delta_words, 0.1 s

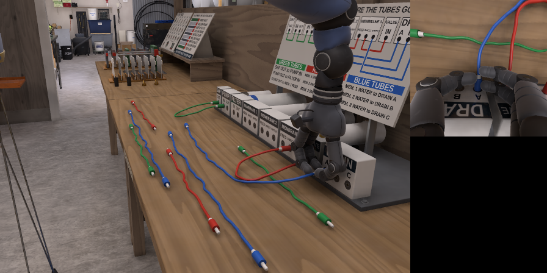R 254 353 766, -2 100 7, -36 -7 93, 4, tips 0 -15 158, 15 10 160, -15 15 159. Base. Camera 391, 0 32 95, 100 0 0

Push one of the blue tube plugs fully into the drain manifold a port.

R left 1 down 1 ccw 1 open 19t500490502i500513500m500508501
